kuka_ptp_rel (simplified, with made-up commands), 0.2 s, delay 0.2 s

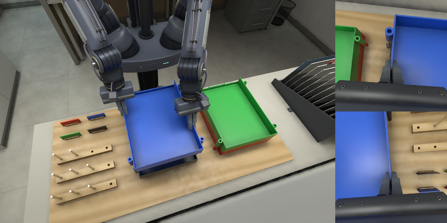R joints -12 25 -9 113 -33 32 28, 472 -199 161, 26 1 -96, 1 -100 0, 3. L joints -34 50 -19 85 -24 33 39, 600 40 161, 41 1 -91, 1 -100 0, 3. Torso joints 586. Base. Camera 861 -147 749, -50 17 -85, 28 96 3

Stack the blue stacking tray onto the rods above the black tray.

R: PTP_REL {A1 -0.17, A2 0.84, A3 -0.46, A4 0.42, A5 -0.54, A6 -1.24, A7 0.72}
R: GRIP(0.0)
L: PTP_REL {A1 0.15, A2 0.68, A3 -0.18, A4 0.18, A5 -0.08, A6 -0.89, A7 0.24}
L: GRIP(0.0)
